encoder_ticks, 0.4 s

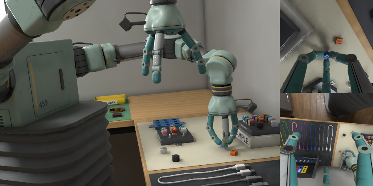R joints 116 14 -86 89 -108 124 125, 453 -18 286, 0 0 -100, 0 100 0, 142, tips 0 -82 147, 71 41 147, -71 41 147. L joints 97 41 -109 92 -112 90 -52, 538 249 26, 0 0 -100, 26 -97 0, 16, tips 0 16 146, 14 -8 146, -14 -7 146. Torso joints 279. Base. Camera 662 -716 374, -37 91 -18, 93 36 -9
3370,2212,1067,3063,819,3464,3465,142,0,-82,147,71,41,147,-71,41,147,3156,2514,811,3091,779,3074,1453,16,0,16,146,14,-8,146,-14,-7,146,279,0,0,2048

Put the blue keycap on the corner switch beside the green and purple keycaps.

3371,2212,1066,3062,819,3464,3464,142,0,-82,147,71,41,147,-71,41,147,3174,2599,829,3222,742,3111,1901,1,0,12,144,6,-4,142,-6,-3,143,279,0,0,2048
